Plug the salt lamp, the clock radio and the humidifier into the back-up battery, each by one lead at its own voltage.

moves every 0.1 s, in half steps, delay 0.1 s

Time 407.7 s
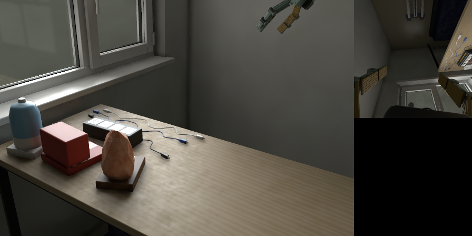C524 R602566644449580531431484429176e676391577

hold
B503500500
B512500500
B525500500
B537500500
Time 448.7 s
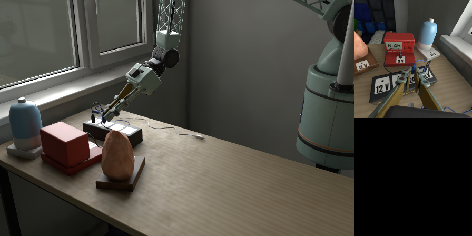C524 R433636569434558453442500581011e514471603

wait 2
R499502498
R499506498
R497510499
R498512501
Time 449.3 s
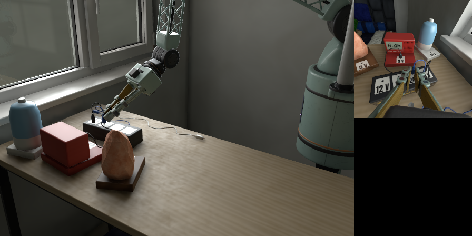C524 R433636568434558453442500581011e513472603

R501516502
R500522500
R500528500
R500526500
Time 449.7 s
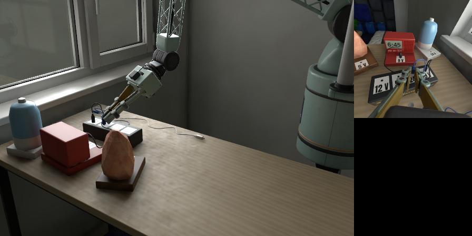C524 R433638569433557452442500581011e512475604

hold
hold
R500506500
R500496500
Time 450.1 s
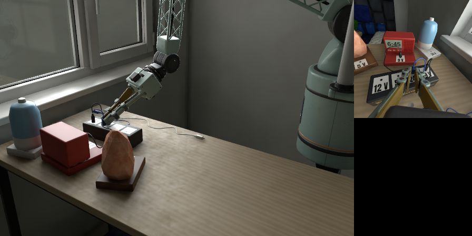C524 R433639568433556452441500581011e512476604

hold
R501496502
hold
R503496501498500501500
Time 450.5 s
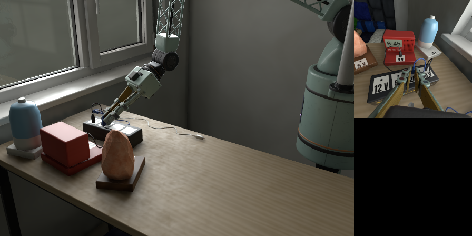C524 R433639568434558453442499581011e512474603

hold
hold
R501500502
R501504502500500500518
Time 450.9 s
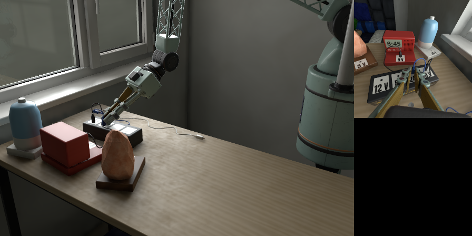C524 R433639568434558453442500581011e512474603

R501506502
hold
hold
hold
